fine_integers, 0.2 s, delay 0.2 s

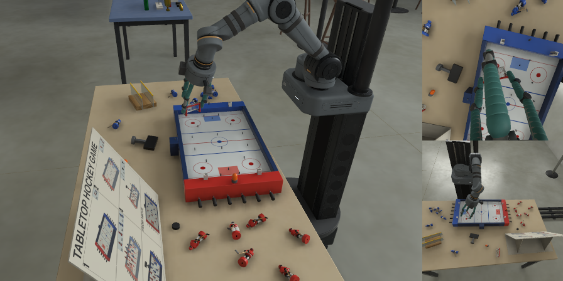R 572 69 129, 18 -36 -92, -60 -77 18, 76. Base. Camera 723 1236 739, -16 -82 -55, -98 19 1
57202,6856,12912,26825,-8715,4139,7648,0,0,0

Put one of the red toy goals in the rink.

51053,1666,11688,24882,-12520,3247,7078,2,5,0
